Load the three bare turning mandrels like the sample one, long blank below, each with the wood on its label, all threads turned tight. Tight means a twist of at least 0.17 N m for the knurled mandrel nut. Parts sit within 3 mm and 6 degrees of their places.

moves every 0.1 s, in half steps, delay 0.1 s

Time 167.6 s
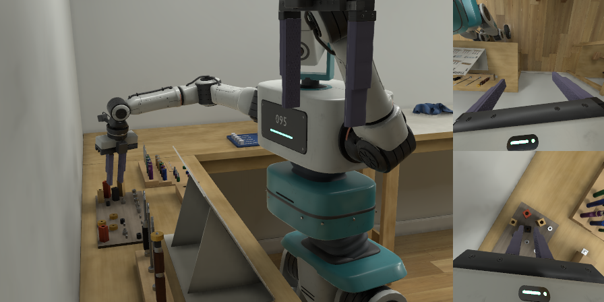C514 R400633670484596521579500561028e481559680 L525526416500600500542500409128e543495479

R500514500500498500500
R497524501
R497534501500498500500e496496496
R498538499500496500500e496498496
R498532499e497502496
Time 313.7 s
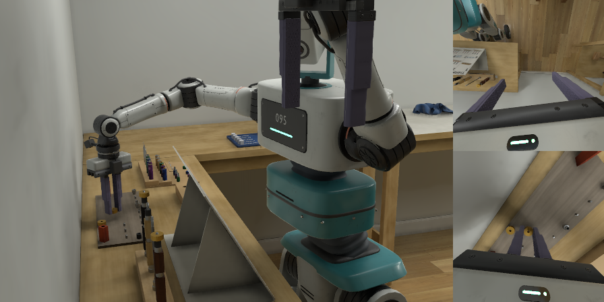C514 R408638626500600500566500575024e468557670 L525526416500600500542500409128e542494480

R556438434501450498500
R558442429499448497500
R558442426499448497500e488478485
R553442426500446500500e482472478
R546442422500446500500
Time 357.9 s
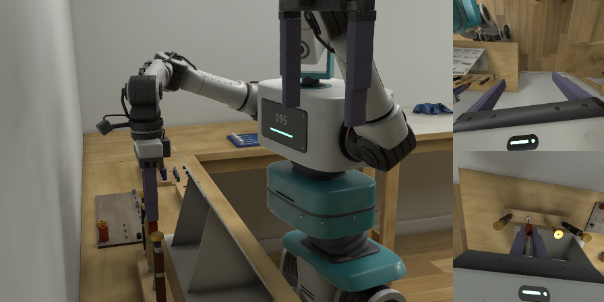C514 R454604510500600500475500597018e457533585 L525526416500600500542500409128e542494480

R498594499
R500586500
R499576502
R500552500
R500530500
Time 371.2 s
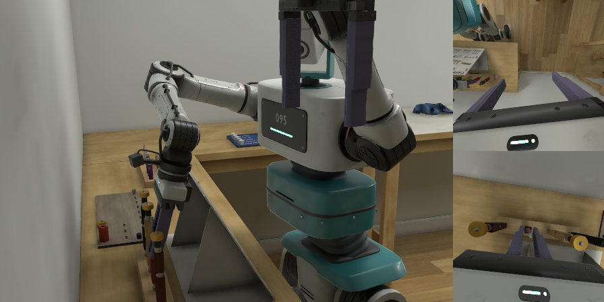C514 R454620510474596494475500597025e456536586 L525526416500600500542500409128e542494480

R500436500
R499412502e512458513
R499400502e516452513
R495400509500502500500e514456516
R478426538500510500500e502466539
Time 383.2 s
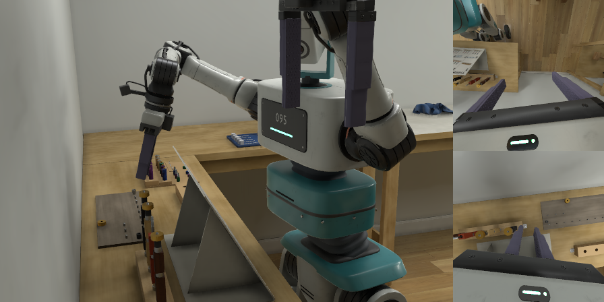C514 R439595572473596501505501600026e460531649 L525526416500600500542500409128e542494480

R476532600503514499500
R477534598503514499500
R477536598502516501500
R477536598500516500500
R477536598500514500500
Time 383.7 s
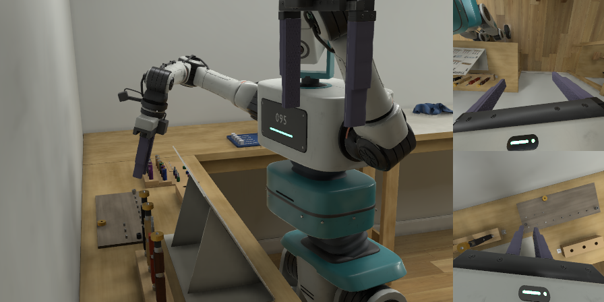C514 R433604599474596505520500598026e471546671 L525526416500600500542500409128e542494480

R476536600502514501500
R476538600502514501500
R477538598502516501500
R477536598502516501500
R477536598502514501500
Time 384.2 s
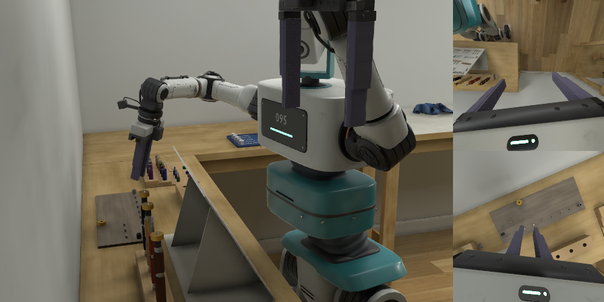C514 R427615627475596508533501594026e487559684 L525526416500600500542500409128e542494480

R475536597500514500500e550536521
R475536597500514500500e545532518
R475536597502516501500e537530512
R479536599502516501500
R477536598502514501500
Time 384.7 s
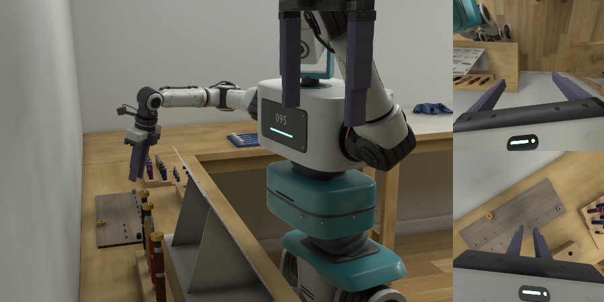C514 R420625654476596512546500589026e499568688 L525526416500600500542500409128e542494480

R477536598502514501500
R475536597502514501500
R477536594500514500500
R483536574500512500500e498504499
R491536540e498506499
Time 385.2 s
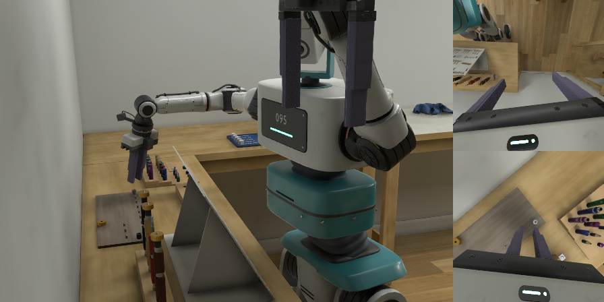C514 R414635680479597515557500582026e501569689 L525526416500600500542500409128e542494480

R495526515
hold
hold
R501500498
hold
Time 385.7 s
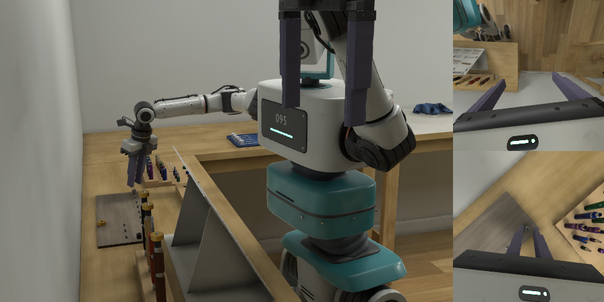C514 R413639683479596515558500581026e501569689 L525526416500600500542500409128e542494479

hold
R498512499
R496522500
R497526501
R498524499
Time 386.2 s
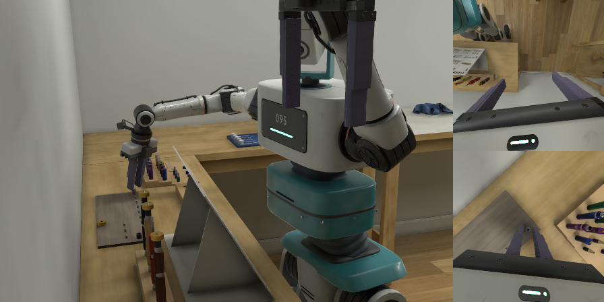C514 R413643683479596515558500581026e500568689 L525526416500600500542500409128e542494479

R498516499
hold
R500500500
R502500501500502500474
hold
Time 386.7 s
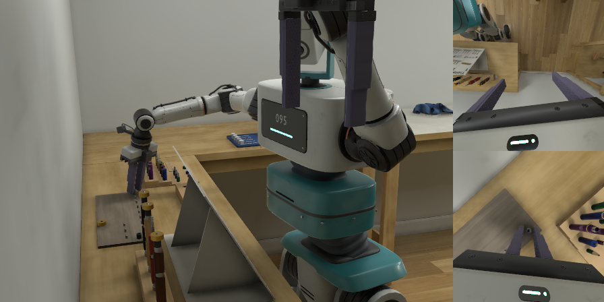C514 R413645683479596516559500581026e500568689 L525526416500600500542500409128e542494479

R500500500
hold
hold
hold
R500496500
R500484500
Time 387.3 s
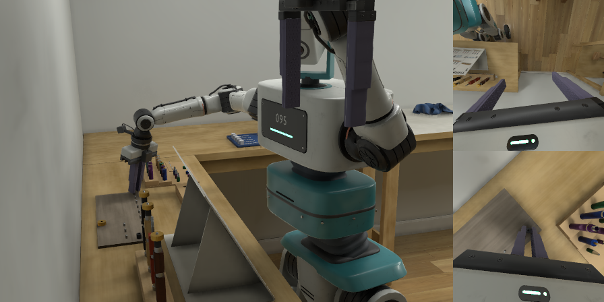C514 R413645683479596516559500581014e500568689 L525526416500600500542500409128e542494480

R500468496
R506450474500496500500
R513440448500492500500
R520446425500488500500
R524458409500486500500
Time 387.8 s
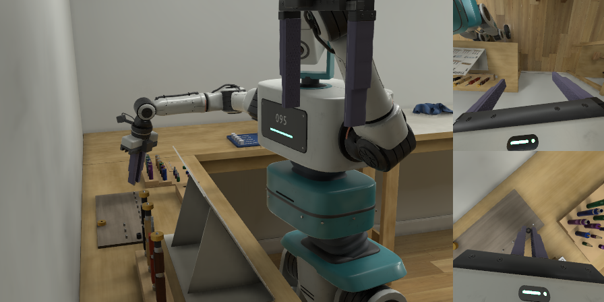C514 R415632673477596514554500584014e501568689 L525526416500600500542500409128e542494480

R526462405501486498500
R526462404499486497500
R525462403498486499500
R525464403498486499500
R525462403498484499500
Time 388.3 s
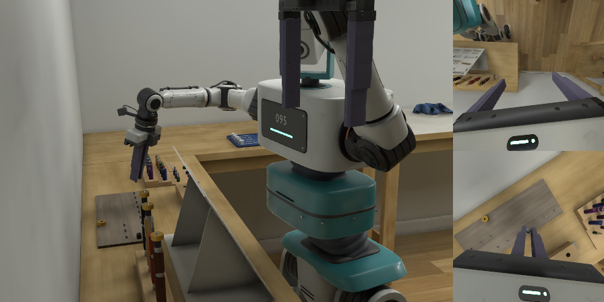C514 R422622647475596512543500590014e495564688 L525526416500600500542500409128e542494480

R525462403500484500500
R526464405500486500500
R526464405499486497500
R524462404499486497500e444456465
R525462403498486499500e443450458
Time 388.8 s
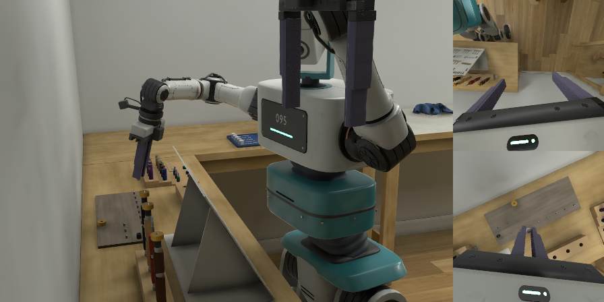C514 R429611620475596509530499595014e481556680 L525526416500600500542500409128e542494480

R524460404498486499500e446444452
R526462405500486500500
R525462403500486500500
R525464403498484499500
R524462404498484499500
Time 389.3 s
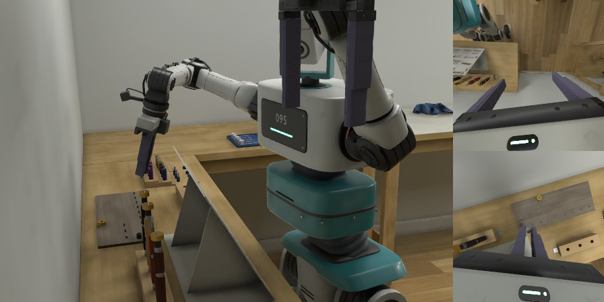C514 R436601594473596505516499599014e466541664 L525526416500600500542500409128e542494480

R525464403498486499500e464448426
R526468401498486499500e468450421
R526472401498486499500e473458417
R526480399497484501500e476464410
R526486399499484502500e479470409
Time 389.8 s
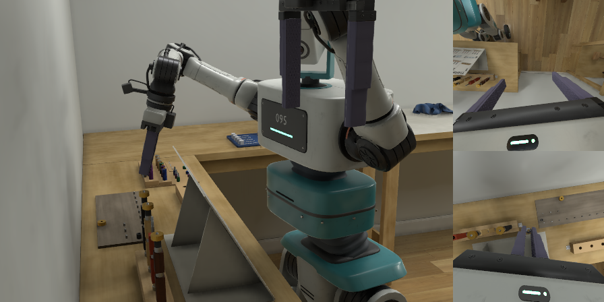C514 R443593567473596501503499600014e457528641 L525526416500600500542500409128e542494480

R526492399500486500500e484476407
R526498396498486499500e490482405
R526502396498484499500e493490407
R527504397497484501500e498494407
R527504397497486501500e505496406
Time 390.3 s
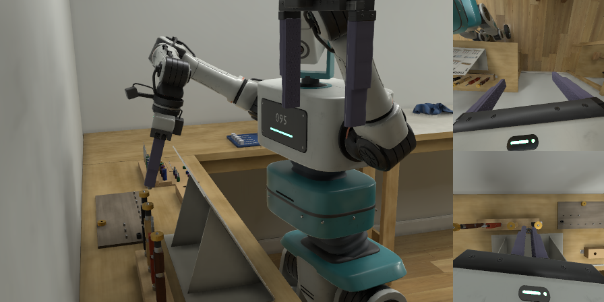C514 R450592538474596498489499599014e455523614 L525526416500600500542500409128e542494480

R525504398497486501500e511500407
R526504401500486500500e515506409
R525502407500486500500e517508417
R517502430497490501500e516504441
R511502456497494501500
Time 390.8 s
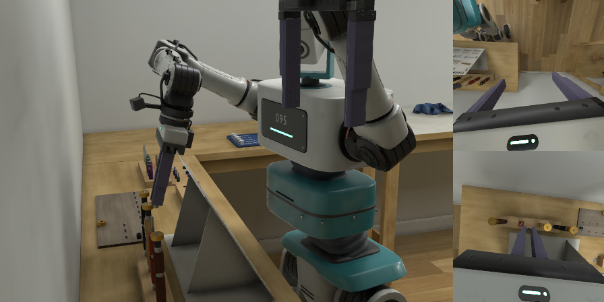C514 R457593513474596495477499597014e459524591 L525526415500600500542500409128e542494480

R504500479
hold
hold
hold
hold
hold
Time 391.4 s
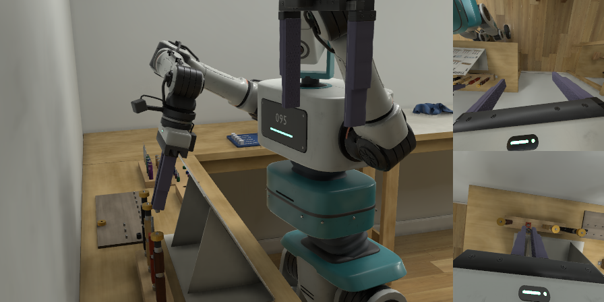C514 R457593511474596494476500597014e460525588 L525526416500600500542500409128e542494480

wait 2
R487500498
R478500495
R481504497
R492508498
R500514500
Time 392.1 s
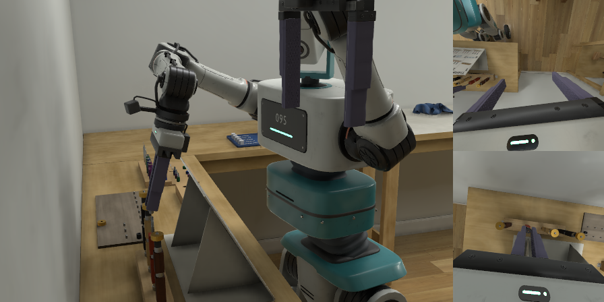C514 R454594510474596494476500597014e459526588 L525526416500600500542500409128e542494480

R502522501
R500548500
R498570499
R500556500e494518495
R500532500
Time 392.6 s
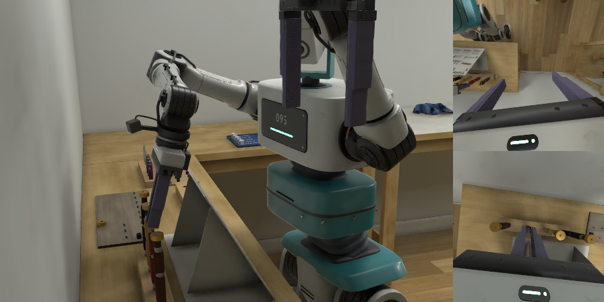C514 R454606510474596494476500597014e457531587 L525526416500600500542500409128e542494480

hold
hold
R500500500
hold
R500500500500500500511
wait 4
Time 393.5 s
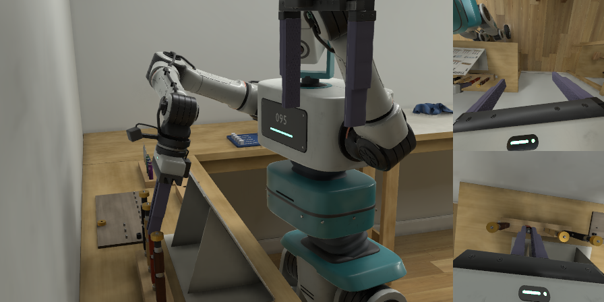C514 R454607510474596494476500597020e457531587 L525526416500600500542500409128e542494480

hold
R500498500
R500484500
R499464502
R496436507
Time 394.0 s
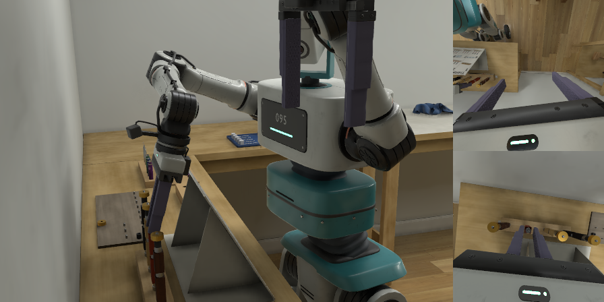C514 R454604510474596494476500597025e457530588 L525526416500600500542500409128e542494480

R493420519500498500500
R485440551501496498500e495472558
R477472585502492496500e482486589
R473492603500490496500e476502605
R472500605502490496500e481510609
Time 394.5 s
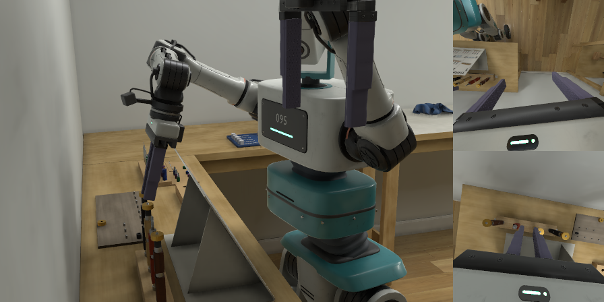C514 R449591527476597492471500596025e455525606 L525526416500600500542500409128e542494480

R473504603503490495500e489514606
R473506603503490495500e496520606
R473510603503490495500e503524605
R473514603504490497500
R472524600504490497500
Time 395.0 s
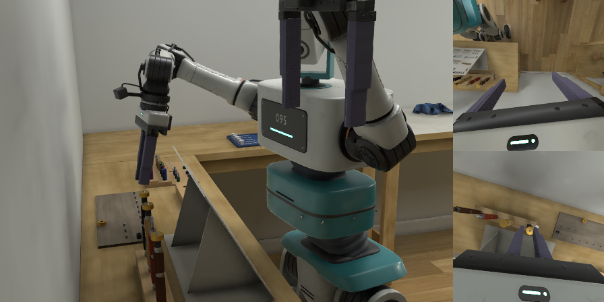C514 R442593555480598491461501592025e454531636 L525526416500600500542500409128e542494480

R474538595504490496500
R476556587504490496500
R479570577503490495500e522544567
R481582564502490496500e521542556
R485588555504490497500e518542545
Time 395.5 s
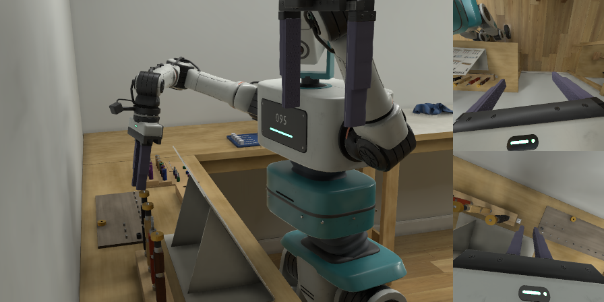C514 R436609577485599492452500588025e460544657 L525526416500600500542500409128e542494480

R487592552504490497500e517542538
R485592551502490496500e519538534
R485590548502492496500
R487586543503492499500
R493568528
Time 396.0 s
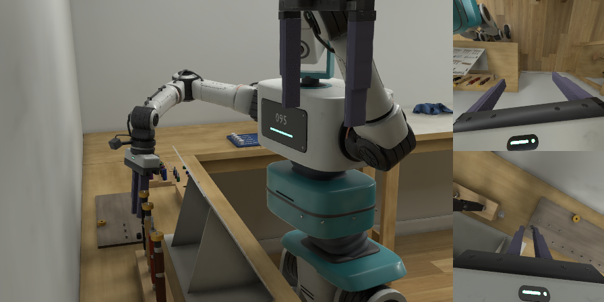C514 R432634591489599493445500583025e464554665 L525526416500600500542500409128e542494480

R495544513500498500500
R498520504
R502506501
hold
hold
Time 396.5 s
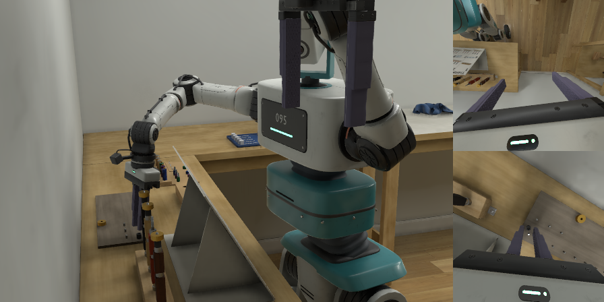C514 R432640593489599493444500583025e465556666 L525526416500600500542500409128e542494480

hold
hold
R498498499
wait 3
R498514499
R498526499
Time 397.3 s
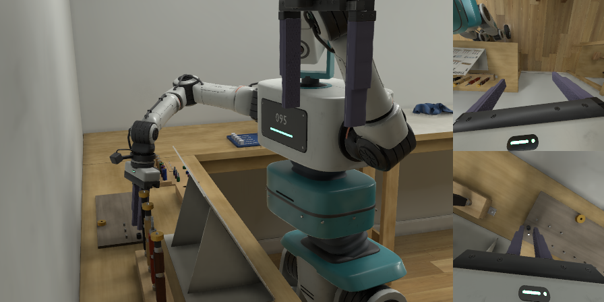C514 R431640592489599493444500583025e464556666 L525526416500600500542500409128e542494480

R498532499
R498530499
R498518499
hold
hold
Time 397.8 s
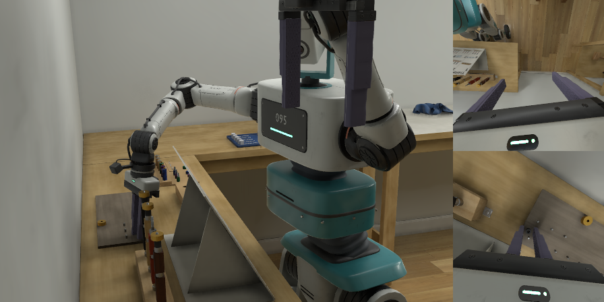C514 R431647592489599493444500583025e463558664 L525526416500600500542500409128e542494480

R502500501500500500475
hold
hold
hold
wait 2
R500496500
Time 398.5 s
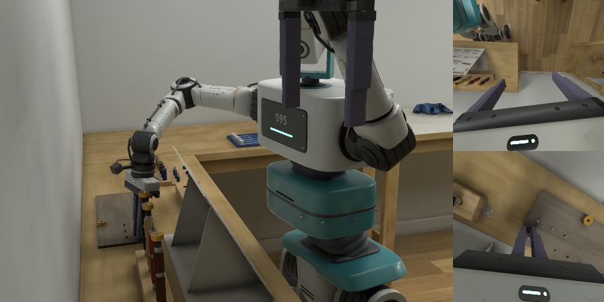C514 R431647592489599493444500583013e463558664 L525526416500600500542500409128e542494480

R500484500
R501468498
R503442490500502500500
R506418479500504500500e496470491
R510408467501506498500e488464480
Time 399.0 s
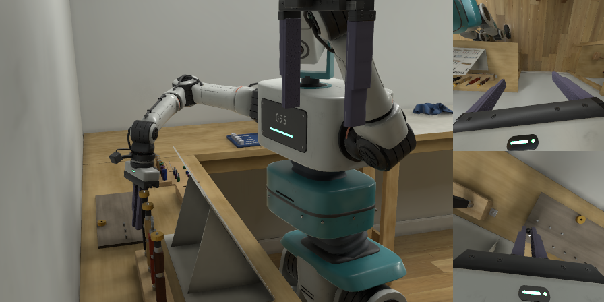C514 R432635590489599493445500584013e464554665 L525526416500600500542500409128e542494480

R512408459501508498500e483462471
R515410456500508500500
R515408456500510500500
R516408454501510498500
R514410451500508500500
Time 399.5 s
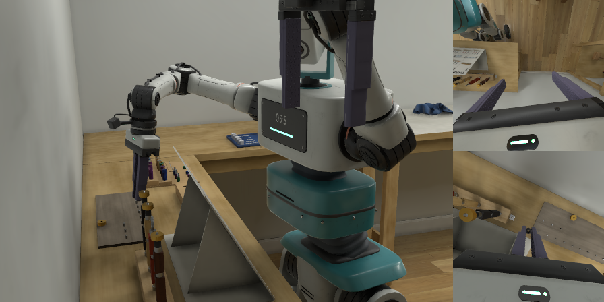C514 R436609578489599494452500588013e459544656 L525526416500600500542500409128e542494480

R518420442500508500500e483450444
R523430433500510500500e484448434
R525446421500512500500e483452422
R527464411500510500500
R531482404500510500500
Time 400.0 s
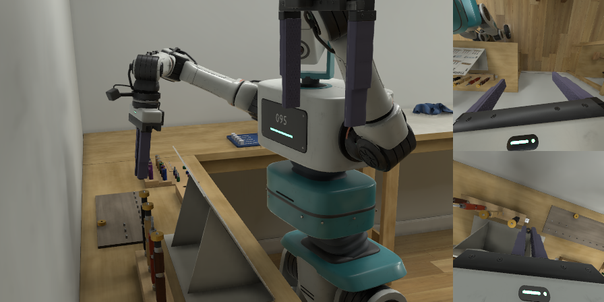C514 R442592559488599496461499592013e454531636 L525526416500600500542500409128e542494480

R532498402498510499500
R532506402497508501500e496482406
R532508402497508501500e501484404
R531508404498510499500e507490403
R531510404498508499500e511496403
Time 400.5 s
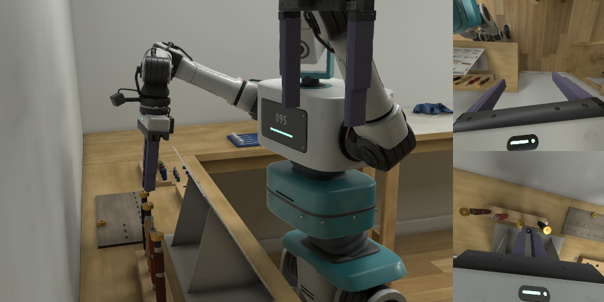C514 R451593532488599497470499595013e454526609 L525526416500600500542500409128e542494480

R530510405499508502500e517500408
R527508411499508502500e522502412
R523506433497506501500
R514504460
R505502482
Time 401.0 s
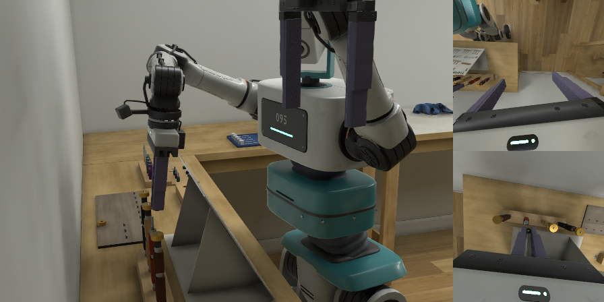C514 R457595511487599497475500597013e458527588 L525526415500600500542500409128e542494480

R500500496500500500500
hold
hold
R490504497
R479508496
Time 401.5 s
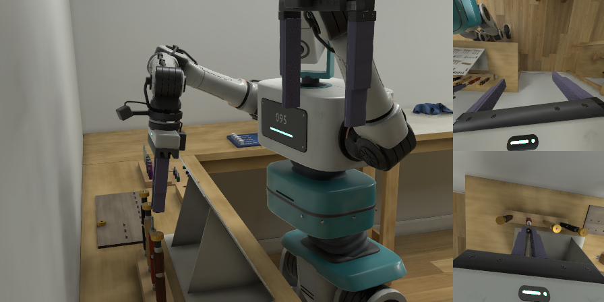C514 R457595511487599497475500597013e458528587 L525526416500600500542500409128e542494480

R482512495
R490518497
R496528500
R500536500
R500532500
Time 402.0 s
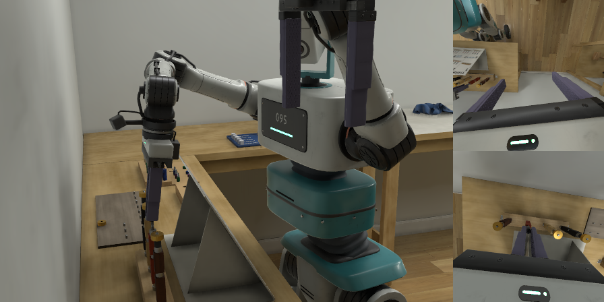C514 R454601510487599497475500597013e457531587 L525526416500600500542500409128e542494480

R500524500e498506499
R500512500
hold
R500500500
hold
R500500500500500500511
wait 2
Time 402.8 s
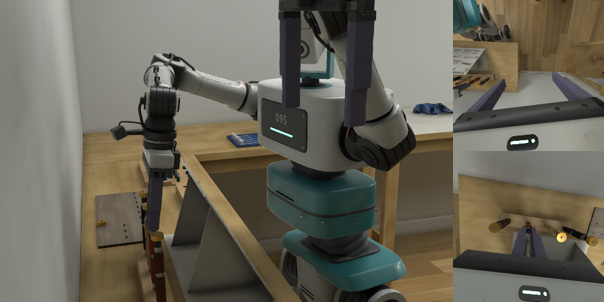C514 R454605510487599497475500597013e457532587 L525526416500600500542500409128e542494480

hold
R500498500
R500484500
R497464501500502500500
R493442514500510500500
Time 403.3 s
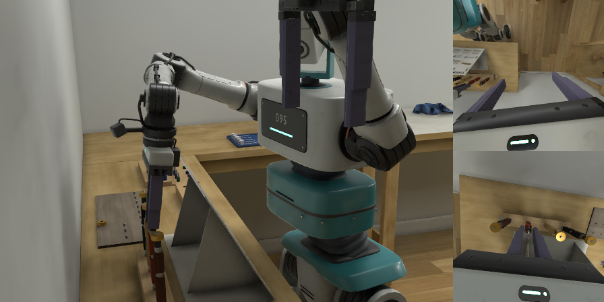C514 R454601510487599497476500597024e457531587 L525526416500600500542500409128e542494480

R485430530500522500500e507464526
R470452559499542497500e498468548
R458484584500558496503e486484567
R451500596500566496500e483494574
R451504596501568498500e486496576
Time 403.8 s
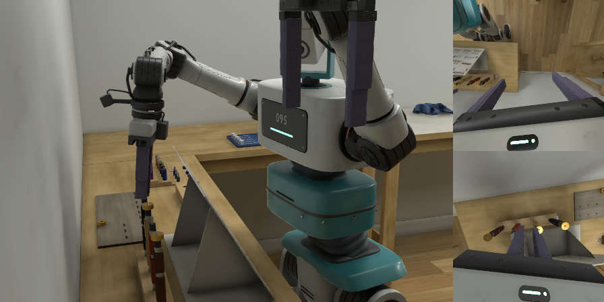C514 R445591527489599501518500598024e455525602 L525526416500600500542500409128e542494480

R452504595501568498500e492498574
R452506595499568497500e493502575
R454510595499568497500e497506577
R457516597499568497500e500508576
R463526596499570497500e502514575
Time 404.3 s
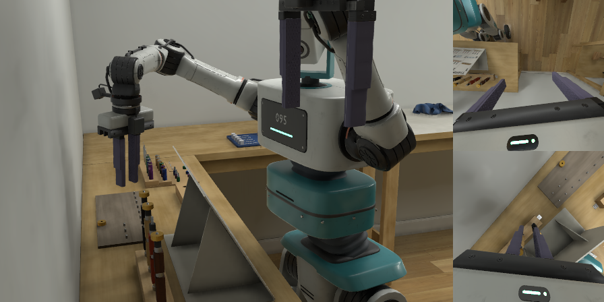C514 R432594554494600506574501567027e454526623 L525526416500600500542500409128e542494480

R467534596499570497503e505518574
R474544592499570497500e508522573
R479550590498568499504e511526575
R480558588498568499500e513530572
R479560586497568501500e516532566
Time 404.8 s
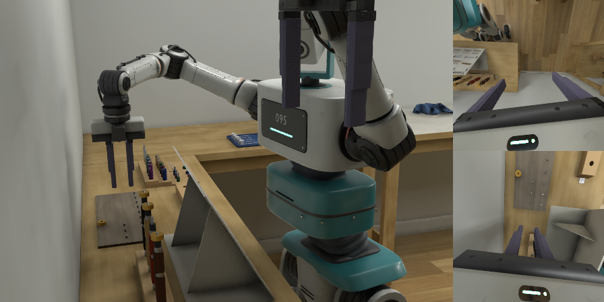C514 R425606579500600505600500508031e457532644 L525526416500600500542500409128e542494480

R473562580497568501500e516532557
R465560579497570501500
R455560576499570502500
R450560573499568502503e506546532
R442558569497568501500
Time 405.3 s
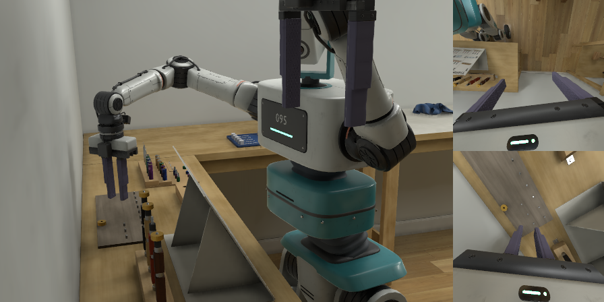C514 R415623600501600502584500445031e460543657 L525526416500600500542500409128e542494480

R439558568497566501504
R441556564498564504500
R447554556500558504500
R463546537501538503500e495526497
R483536516501518503500
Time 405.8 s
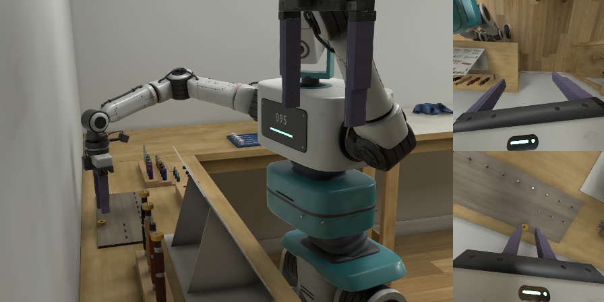C514 R401638616501600500543500410035e459551658 L525526416500600500542500409128e542494480

R496520504
hold
hold
hold
R498514499
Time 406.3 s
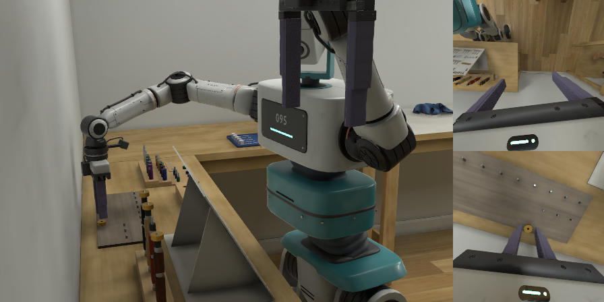C514 R400640617500600500541500409035e459552658 L525526416500600500542500409128e542494480

R496528500
R496534500
R498530499500500500465
R500518500
hold
